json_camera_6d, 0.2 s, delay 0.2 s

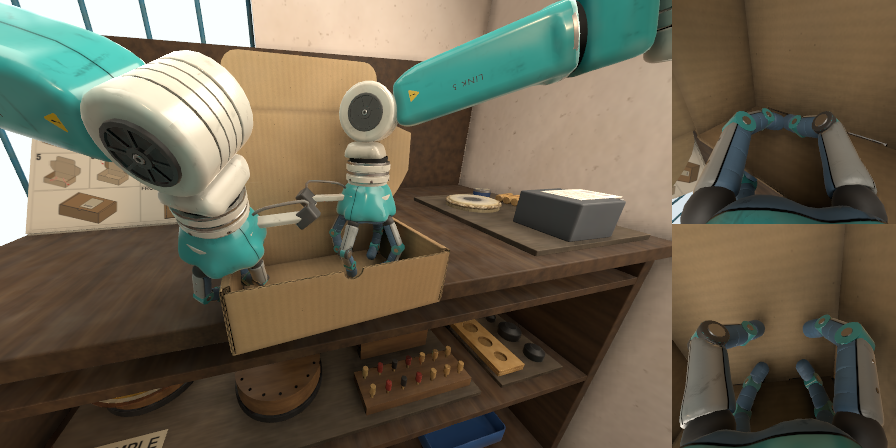R 43 59 385, -1 93 36, 56 -29 77, 48, tips 0 -34 121, 33 0 122, 0 28 121, -32 0 121. L -128 69 319, -14 62 77, 87 45 -20, 11, tips 0 7 120, 8 0 120, 0 -17 118, -18 0 118. Base. Head -5 21. Camera 203, 0 -94 -35
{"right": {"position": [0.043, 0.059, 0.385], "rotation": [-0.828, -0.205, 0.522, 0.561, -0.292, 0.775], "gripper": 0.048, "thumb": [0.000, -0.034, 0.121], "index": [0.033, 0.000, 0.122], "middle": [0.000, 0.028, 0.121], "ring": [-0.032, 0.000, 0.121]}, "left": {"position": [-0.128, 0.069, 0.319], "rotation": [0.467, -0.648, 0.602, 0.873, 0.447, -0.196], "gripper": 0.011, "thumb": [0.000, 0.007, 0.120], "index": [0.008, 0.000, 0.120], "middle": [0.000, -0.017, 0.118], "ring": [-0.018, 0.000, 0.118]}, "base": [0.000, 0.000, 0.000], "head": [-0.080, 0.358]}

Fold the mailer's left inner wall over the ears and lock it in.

{"right": {"position": [0.050, 0.071, 0.390], "rotation": [-0.822, -0.199, 0.533, 0.569, -0.293, 0.769], "gripper": 0.064, "thumb": [0.000, -0.038, 0.123], "index": [0.037, 0.000, 0.123], "middle": [0.000, 0.039, 0.123], "ring": [-0.038, 0.000, 0.123]}, "left": {"position": [-0.135, 0.090, 0.322], "rotation": [0.453, -0.669, 0.590, 0.882, 0.431, -0.189], "gripper": 0.000, "thumb": [0.001, -0.009, 0.108], "index": [-0.015, 0.000, 0.101], "middle": [0.000, -0.001, 0.109], "ring": [0.000, 0.000, 0.108]}, "base": [0.000, 0.000, 0.000], "head": [-0.080, 0.358]}
